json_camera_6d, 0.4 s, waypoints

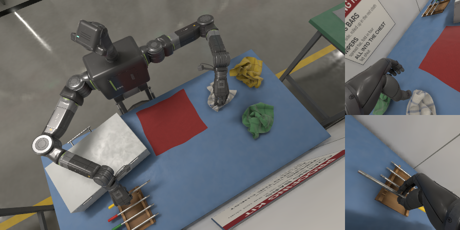R -231 422 1020, 6 38 92, 51 78 -36, 4, tips 14 35 124, 24 53 125, 6 54 125, -10 42 56, -22 41 51. L 238 -96 1081, 6 38 92, -5 -92 39, 60, tips 15 -9 124, 21 -84 126, 4 -85 125, -12 -85 122, -27 -83 111. Base. Camera 2019, -6 -38 -92
{"right": {"position": [-0.231, 0.422, 1.020], "rotation": [0.860, -0.490, 0.145, 0.507, 0.783, -0.360], "gripper": 0.004, "thumb": [0.014, 0.035, 0.124], "index": [0.024, 0.053, 0.125], "middle": [0.006, 0.054, 0.125], "ring": [-0.010, 0.042, 0.056], "little": [-0.022, 0.041, 0.051]}, "left": {"position": [0.238, -0.096, 1.081], "rotation": [-0.997, 0.072, 0.032, -0.054, -0.921, 0.386], "gripper": 0.060, "thumb": [0.015, -0.009, 0.124], "index": [0.021, -0.084, 0.126], "middle": [0.004, -0.085, 0.125], "ring": [-0.012, -0.085, 0.122], "little": [-0.027, -0.083, 0.111]}, "base": [0.000, 0.000, 0.000]}

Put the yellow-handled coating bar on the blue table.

{"right": {"position": [-0.106, 0.335, 1.039], "rotation": [0.869, -0.474, 0.142, 0.492, 0.792, -0.362], "gripper": 0.000, "thumb": [0.016, 0.049, 0.119], "index": [0.022, 0.046, 0.123], "middle": [0.005, 0.049, 0.123], "ring": [-0.010, 0.042, 0.056], "little": [-0.021, 0.041, 0.051]}, "left": {"position": [0.239, -0.096, 1.081], "rotation": [-0.997, 0.072, 0.032, -0.054, -0.921, 0.386], "gripper": 0.060, "thumb": [0.015, -0.010, 0.124], "index": [0.021, -0.084, 0.126], "middle": [0.004, -0.085, 0.125], "ring": [-0.012, -0.085, 0.122], "little": [-0.027, -0.087, 0.110]}, "base": [0.000, 0.000, 0.000]}
